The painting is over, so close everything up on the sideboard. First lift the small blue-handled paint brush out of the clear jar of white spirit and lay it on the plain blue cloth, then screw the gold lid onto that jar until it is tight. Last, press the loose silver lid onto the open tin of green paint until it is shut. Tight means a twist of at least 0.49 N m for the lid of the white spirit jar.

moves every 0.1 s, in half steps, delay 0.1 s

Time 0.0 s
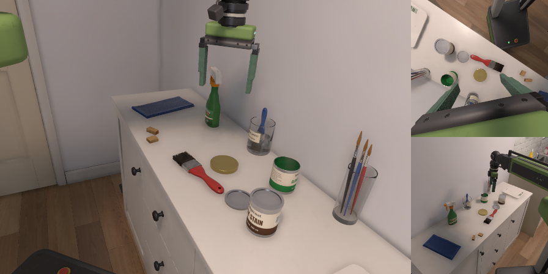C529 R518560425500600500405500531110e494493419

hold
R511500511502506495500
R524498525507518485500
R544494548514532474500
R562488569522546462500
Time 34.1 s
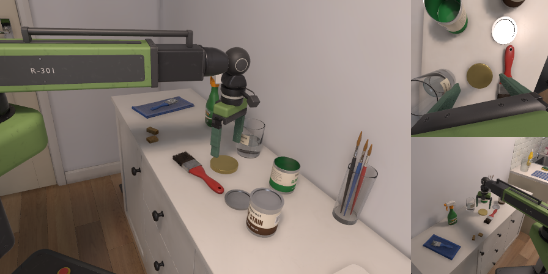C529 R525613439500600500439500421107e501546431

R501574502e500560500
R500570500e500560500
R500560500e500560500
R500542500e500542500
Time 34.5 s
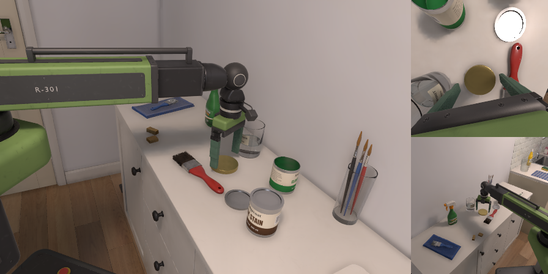C529 R525623439500600500439500421107e501556431

hold
hold
hold
R500500500500500500470
hold
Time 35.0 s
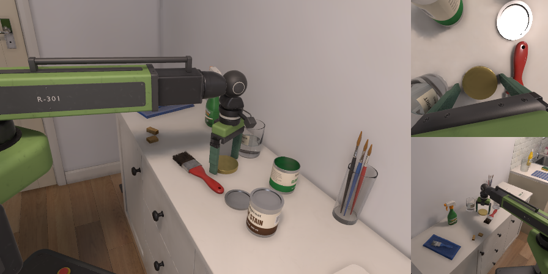C529 R525628439500600500439500421107e501561431

hold
R500500500
hold
hold
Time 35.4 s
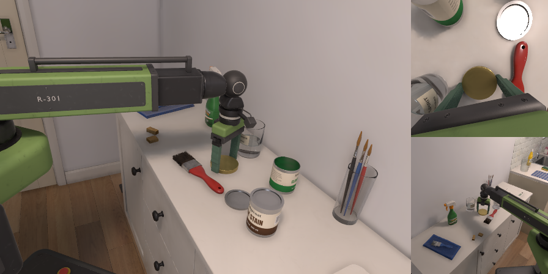C529 R525628439500600500439500421088e501561431

R500498500
R500488500e500488500
R500472500e500472500
R500452500e500456500
R500436500e500446500
R500426500e500440500
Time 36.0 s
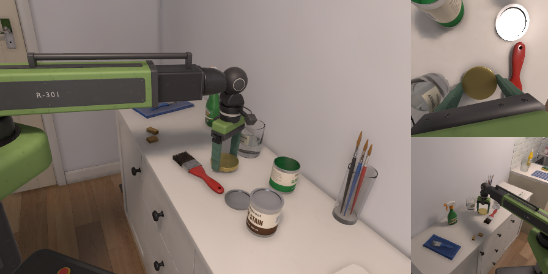C529 R525625439500600500439500421088e501558431

R500426500e500440500
R500426500e500440500
R500426500e500440500
R500426500e500440500
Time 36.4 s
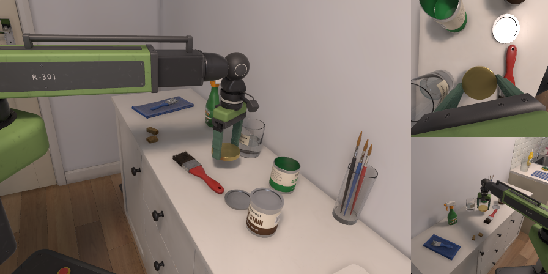C529 R525615439500600500439500421088e501548431

R500428500e500440500
R501438502e500440500
R501454502e500454500
hold
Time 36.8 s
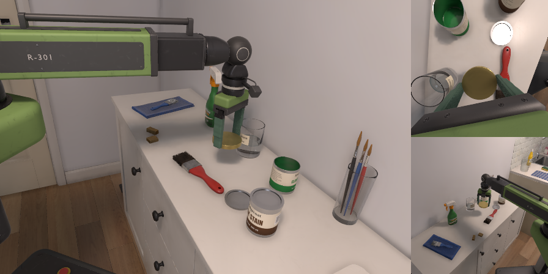C529 R525605439500600500439500421088e501538431

hold
hold
hold
R489500504493494494500
R478498510488486485500
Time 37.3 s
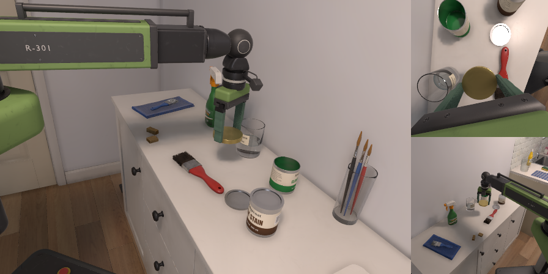C529 R525602439500600500439500421088e501535431

R470494522479476474500
R470486533472468466500
R480476548469462456500
R494464564467458453500
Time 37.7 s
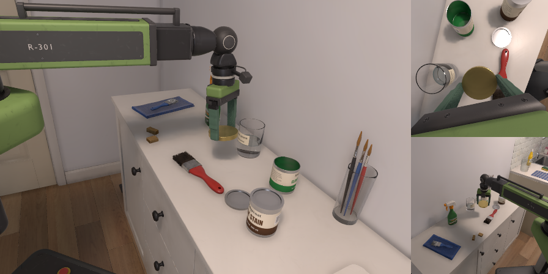C529 R521601441512599492447499415088e490535437

R512452583468458448500
R524442598470458447500
R525438602474462452500
R521440595477466457500
